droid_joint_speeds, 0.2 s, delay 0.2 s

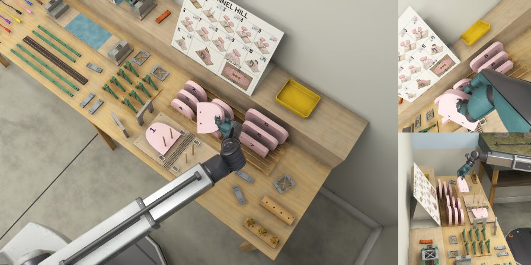R joints 15 92 181 43 -67 41, 809 -31 227, 15 90 -41, 74 -37 -56, 10, tips 16 34 121, 21 58 122, 4 58 122, -13 62 119, -27 58 108. Torso joints 693. Base. Camera 381 -296 1386, 27 23 -93, 66 -76 0

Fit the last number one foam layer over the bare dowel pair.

[0.21, -0.03, -0.109, 0.11, -0.40, 0.97, 1.00, 0.000, 0.000, 0.000, 0.000, 0.000, 0.000, 0.000, 0.000, 0.000, 0.000, 0.000, 0.000, 0.000, 0.000, 0.000, 0.000, 0.000, 0.000, 0.00]
